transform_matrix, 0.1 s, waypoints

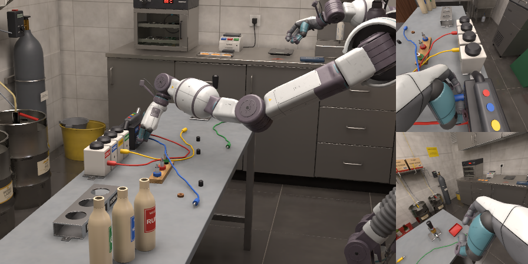R 590 -426 1186, 49 42 -76, 66 -75 1, 14, tips 24 34 133, 26 82 135, 9 54 93. L 984 270 842, 52 -13 -85, 38 -85 37, 10, tips 21 -36 133, 27 -78 136, 9 -56 79. Base. Camera -309 2312 1586, 43 -86 -28, -89 -45 1
right matrix: 0.567 0.663 0.489 0.590 0.510 -0.748 0.424 -0.426 0.647 0.009 -0.762 1.186; gripper: 0.014; thumb: 0.024 0.034 0.133; index: 0.026 0.082 0.135; middle: 0.009 0.054 0.093
left matrix: 0.766 0.384 0.516 0.984 0.514 -0.848 -0.132 0.270 0.386 0.366 -0.847 0.842; gripper: 0.010; thumb: 0.021 -0.036 0.133; index: 0.027 -0.078 0.136; middle: 0.009 -0.056 0.079
base: 0.000 0.000 0.000

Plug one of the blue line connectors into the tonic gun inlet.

right matrix: 0.579 0.656 0.484 0.589 0.502 -0.754 0.422 -0.426 0.642 -0.001 -0.767 1.185; index: 0.026 0.083 0.135; middle: 0.009 0.054 0.092
left matrix: 0.767 0.379 0.518 0.985 0.509 -0.850 -0.133 0.271 0.390 0.365 -0.845 0.843; gripper: 0.013; thumb: 0.024 -0.036 0.133; index: 0.027 -0.081 0.135; middle: 0.009 -0.056 0.088
base: 0.000 0.001 0.000
